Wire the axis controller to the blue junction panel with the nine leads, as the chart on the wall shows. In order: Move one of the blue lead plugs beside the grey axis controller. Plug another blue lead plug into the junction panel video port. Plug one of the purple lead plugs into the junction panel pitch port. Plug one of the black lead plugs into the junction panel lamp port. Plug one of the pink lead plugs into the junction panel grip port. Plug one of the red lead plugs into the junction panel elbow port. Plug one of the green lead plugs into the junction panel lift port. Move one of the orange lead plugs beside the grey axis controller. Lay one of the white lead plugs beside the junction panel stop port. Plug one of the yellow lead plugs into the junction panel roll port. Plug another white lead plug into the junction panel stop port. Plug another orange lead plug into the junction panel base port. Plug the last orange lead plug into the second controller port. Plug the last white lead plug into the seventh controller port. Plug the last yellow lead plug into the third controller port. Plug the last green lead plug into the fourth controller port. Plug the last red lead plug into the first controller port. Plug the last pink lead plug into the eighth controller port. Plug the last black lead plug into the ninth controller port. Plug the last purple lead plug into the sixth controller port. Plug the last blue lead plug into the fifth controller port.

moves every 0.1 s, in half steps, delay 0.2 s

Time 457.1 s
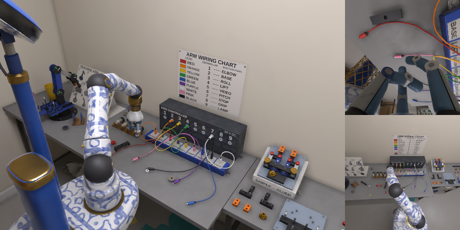C532 R445727564492599486599510511024t500529602i514508647m486508646e427623507

R432528485495430528500
R432532485496432529500
R435546486496442527500
R442560486498454523500
R463564491500474514500e491538523
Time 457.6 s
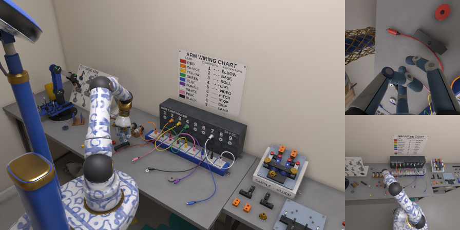C532 R426736559483594472565532569024t500529602i514508647m486508646e428630512

R486556497501492504500
R497532499
R502510499
hold
hold
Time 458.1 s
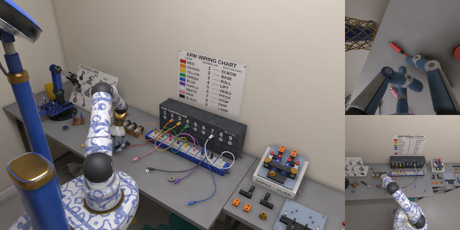C532 R419749557480593468550538578024t500529602i514508647m486508646e427637516

R481512489500504500500
R464528479500508500500
R473534482
R489532491
R496520498
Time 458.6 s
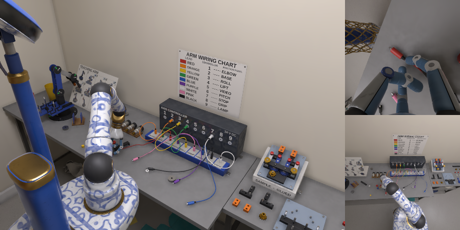C532 R414753554479593469553537576024t500529602i514508647m486508646e425638517

R498512497i501503502m500503502
Ri503506504m500506503
Ri504509505m500509504
Ri504511505m500512504
Rt500500499i499508504m506508503
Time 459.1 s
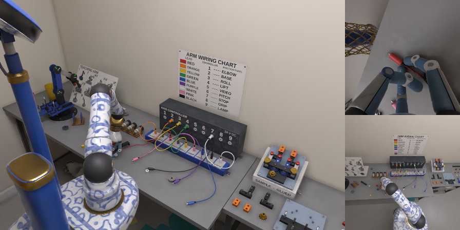C532 R414755554479593469553537577021t500529602i512505645m487505645e425638517

R498514497i481492488m520493488
hold
Ri484494490m515494490
Ri486500493m513500493
Rt500500501i487501494m513502494
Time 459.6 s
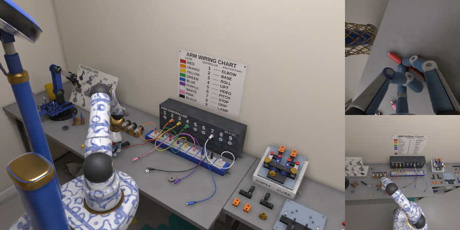C532 R414756554479593469553537576014t500529601i509500643m492500643e424639517

hold
Ri488501495
Rm512501495
hold
hold
R501486497
